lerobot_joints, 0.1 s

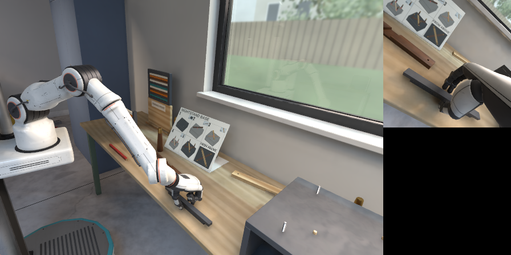R joints 55 59 80 57 46 -129, 573 -468 784, 10 1 -100, 99 12 10, 37, tips 22 38 177, 34 96 178, 9 95 178, -14 57 94, -30 55 84. Torso joints 581. Base. Camera 153 -1095 1461, 52 76 -38, 84 -55 5
{"j1.pos": 54.7, "j2.pos": 59.3, "j3.pos": 80.2, "j4.pos": 56.7, "j5.pos": 46.3, "j6.pos": -129.2, "grip.pos": 27, "thumb_x.pos": 21.8, "thumb_y.pos": 37.7, "thumb_z.pos": 176.5, "index_x.pos": 33.8, "index_y.pos": 95.5, "index_z.pos": 177.9, "middle_x.pos": 8.7, "middle_y.pos": 95.5, "middle_z.pos": 178.1, "ring_x.pos": -14.4, "ring_y.pos": 57.1, "ring_z.pos": 93.6, "little_x.pos": -30.2, "little_y.pos": 55.4, "little_z.pos": 84.2, "t1.pos": 580.8, "forward.pos": 0.0, "left.pos": 0.0, "turn_left.pos": 0.0}

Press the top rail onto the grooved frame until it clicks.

{"j1.pos": 54.8, "j2.pos": 59.4, "j3.pos": 80.3, "j4.pos": 57.3, "j5.pos": 46.2, "j6.pos": -130.0, "grip.pos": 25, "thumb_x.pos": 21.6, "thumb_y.pos": 40.1, "thumb_z.pos": 176.6, "index_x.pos": 33.8, "index_y.pos": 93.0, "index_z.pos": 177.9, "middle_x.pos": 8.7, "middle_y.pos": 92.6, "middle_z.pos": 178.1, "ring_x.pos": -14.5, "ring_y.pos": 56.9, "ring_z.pos": 92.8, "little_x.pos": -30.3, "little_y.pos": 55.5, "little_z.pos": 83.4, "t1.pos": 580.5, "forward.pos": 0.0, "left.pos": 0.2, "turn_left.pos": 0.0}
